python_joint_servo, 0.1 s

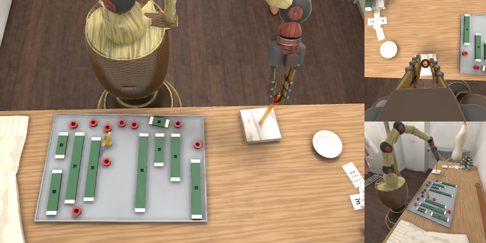R joints -59 10 24 80 -28 52 69, 465 525 224, 45 3 -89, 7 -100 0, 25. Torso joints 147. Base. Camera 954 174 1080, -43 5 -90, 3 100 4
arm.servo_j([-1.030, 0.182, 0.424, 1.391, -0.485, 0.915, 1.210])
arm.gripper.move(0.025)
torso.move(0.147)
base.move(0.000, 0.000, 0.000)

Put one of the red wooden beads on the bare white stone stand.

arm.servo_j([-1.029, 0.196, 0.472, 1.417, -0.517, 0.833, 1.262])
arm.gripper.move(0.000)
